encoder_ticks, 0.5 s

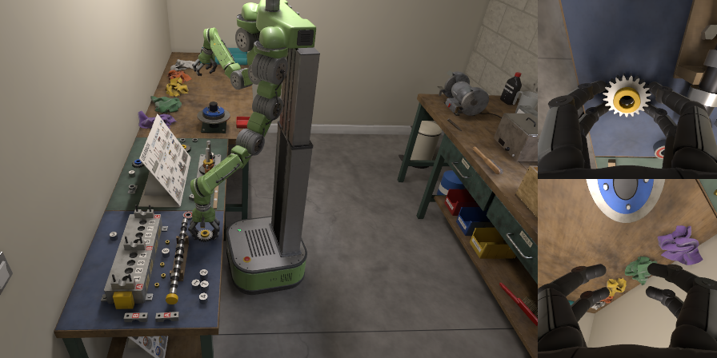R joints 61 -32 81 78 130 133 41, 281 -569 1127, 17 -33 -93, 88 47 0, 52, tips 19 -34 134, 18 34 133, -18 34 134, -18 -34 134. L joints 40 1 29 54 149 101 -82, 399 466 817, 0 0 -100, 98 -17 0, 58, tips 18 37 147, 18 -37 146, -18 -35 147, -18 33 147. Torso joints 846. Base. Camera 482 1741 2023, -21 -78 -58, -97 23 5
2746,1690,2966,2934,3533,3562,2520,52,19,-34,134,18,34,133,-18,34,134,-18,-34,134,2507,2058,2379,2662,3742,3201,1117,58,18,37,147,18,-37,146,-18,-35,147,-18,33,147,846,0,0,2048

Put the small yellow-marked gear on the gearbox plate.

2747,1689,2966,2934,3533,3562,2519,52,19,-34,133,18,34,133,-18,34,133,-18,-33,133,2508,2058,2379,2662,3742,3202,1115,38,18,7,138,18,3,133,-18,3,133,-18,-2,133,846,0,0,2048
